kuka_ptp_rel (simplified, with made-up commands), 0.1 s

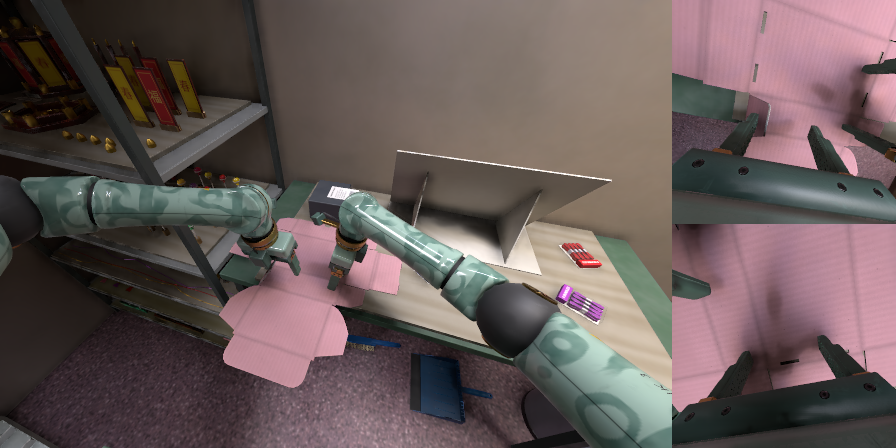R joints 69 -6 -68 56 87 -97 0, 533 81 28, 2 21 -98, 100 -10 0, 90. L joints 94 49 -106 107 97 -75 78, 488 211 66, 15 -10 -98, -11 -99 9, 70. Torso joints 307. Base. Head 11 43. Camera 157 15 548, 72 14 -68, 19 -98 0

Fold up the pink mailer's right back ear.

R: PTP_REL {A1 -0.01, A2 0.04, A3 0.03, A4 -0.01, A5 0.02, A6 0.02, A7 -0.07}
R: GRIP(91.0)
L: PTP_REL {A1 -0.56, A2 -1.11, A3 -0.80, A4 -4.26, A5 3.98, A6 -2.32, A7 -3.65}
